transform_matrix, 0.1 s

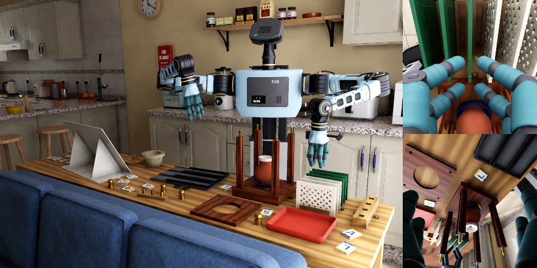R 410 -274 340, -3 21 -98, -99 -16 0, 112, tips 19 -66 131, 19 66 131, -19 66 131, -19 -66 131. L 429 219 160, -1 0 -100, 93 -36 -1, 12, tips 18 15 131, 19 -13 131, -19 -13 131, -19 14 131. Base. Camera 1811 119 556, -95 -25 -20, -25 97 -2
right matrix: 0.153 -0.988 -0.032 0.410 -0.966 -0.156 0.205 -0.274 -0.208 -0.001 -0.978 0.340; gripper: 0.112; thumb: 0.019 -0.066 0.131; index: 0.019 0.066 0.131; middle: -0.019 0.066 0.131; ring: -0.019 -0.066 0.131
left matrix: 0.359 0.933 -0.012 0.429 0.933 -0.359 -0.002 0.219 -0.006 -0.011 -1.000 0.160; gripper: 0.012; thumb: 0.018 0.015 0.131; index: 0.019 -0.013 0.131; middle: -0.019 -0.013 0.131; ring: -0.019 0.014 0.131
base: 0.000 0.000 0.000

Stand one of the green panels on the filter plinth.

right matrix: 0.153 -0.988 -0.032 0.409 -0.966 -0.156 0.206 -0.274 -0.208 0.000 -0.978 0.340
left matrix: 0.360 0.933 -0.005 0.429 0.933 -0.360 0.000 0.219 -0.002 -0.004 -1.000 0.157; gripper: 0.015; thumb: 0.018 0.016 0.131; index: 0.019 -0.016 0.132; middle: -0.019 -0.016 0.132; ring: -0.019 0.016 0.131
